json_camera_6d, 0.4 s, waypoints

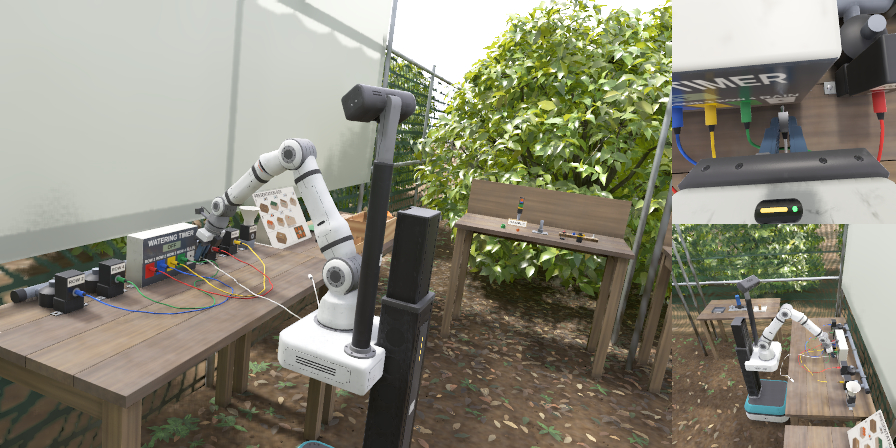R -505 118 1854, -49 80 34, 39 -15 91, 12. Base. Camera 620, 11 -97 -21
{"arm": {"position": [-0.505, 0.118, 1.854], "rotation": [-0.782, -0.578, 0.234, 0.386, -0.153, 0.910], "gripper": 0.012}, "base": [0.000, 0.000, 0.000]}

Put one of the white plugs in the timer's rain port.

{"arm": {"position": [-0.519, 0.115, 1.859], "rotation": [-0.781, -0.579, 0.233, 0.386, -0.154, 0.910], "gripper": 0.000}, "base": [0.000, 0.000, 0.000]}
